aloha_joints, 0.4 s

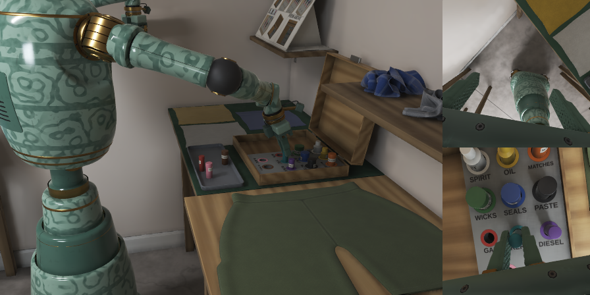R joints 66 60 -84 79 79 -66 76, 534 -467 72, 30 -17 -94, -49 -87 0, 18. L joints 100 48 -82 95 139 -127 92, 492 269 340, 0 0 -100, 0 -100 0, 110. Torso joints 384. Base. Camera -556 -1243 630, 66 65 -38, 70 -72 -1
[1.746, 0.845, -1.433, 1.654, 2.431, -2.209, 1.604, 1.00, 1.150, 1.042, -1.467, 1.372, 1.375, -1.150, 1.330, 0.16, 0.384, 0.000, 0.000, 0.000]

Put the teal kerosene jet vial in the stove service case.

[1.746, 0.845, -1.433, 1.654, 2.431, -2.209, 1.604, 1.00, 1.134, 1.027, -1.468, 1.346, 1.362, -1.127, 1.320, 0.14, 0.384, 0.000, 0.000, 0.000]
